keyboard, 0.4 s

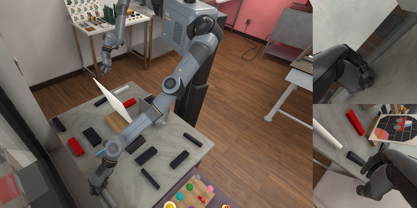R -326 695 1022, -57 82 -7, 45 23 -86, 27, tips 17 25 123, 26 69 125, 6 69 125, -13 40 67. L -197 836 316, 10 98 -19, 71 6 70, 14, tips 16 -32 123, 25 -62 125, 6 -63 124, -13 -41 63. Base. Camera 854, 4 69 72, 100 -6 0

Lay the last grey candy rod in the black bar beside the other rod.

L> r9 x14 ring 0 0 -1
